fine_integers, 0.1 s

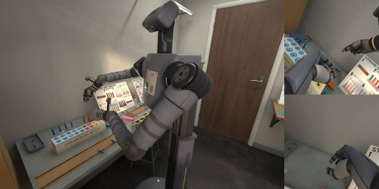R 459 -482 223, 37 21 -90, 50 -87 0, 5, tips 15 32 125, 15 61 125, 7 43 74, -10 40 66, -21 39 59. L 367 -346 183, -18 -94 -29, -98 19 -1, 0, tips 15 -37 124, 16 -58 125, 7 -44 72, -10 -40 64, -22 -39 57. Base. Camera 383 577 603, -34 -88 -32, -94 35 1
45865,-48163,22335,-28600,-7666,-6406,512,1490,3225,12451,1542,6134,12510,660,4339,7440,-973,4038,6563,-2124,3932,5946,36695,-34604,18320,12502,-15326,9396,0,1532,-3657,12426,1579,-5802,12537,671,-4412,7171,-1020,-3999,6370,-2156,-3901,5742,0,0,0

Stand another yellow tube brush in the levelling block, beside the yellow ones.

45865,-48133,22358,-28602,-7669,-6409,556,1497,3237,12459,1522,6170,12512,657,4329,7439,-975,4037,6515,-2099,3935,5958,36619,-34682,16354,12503,-15315,9408,0,1497,-3915,12378,1580,-5545,12463,666,-4391,7204,-1027,-4012,6361,-2125,-3898,5728,-10,-3,0
